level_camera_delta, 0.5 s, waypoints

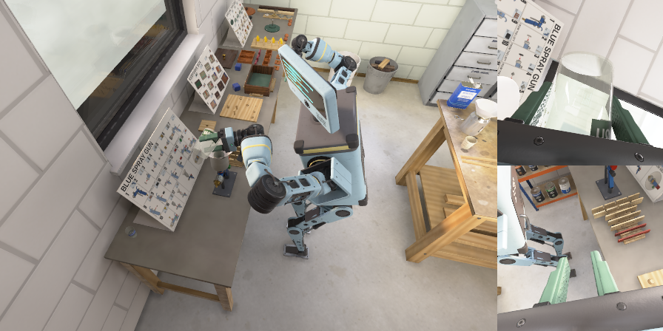R 233 914 1301, -24 67 -70, -95 -1 32, 30. L -171 812 725, -98 12 -13, -10 -98 -18, 74. Base. Camera 2079, 0 79 61, 100 -1 0

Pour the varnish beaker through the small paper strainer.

L496510493535501481494 B500500500
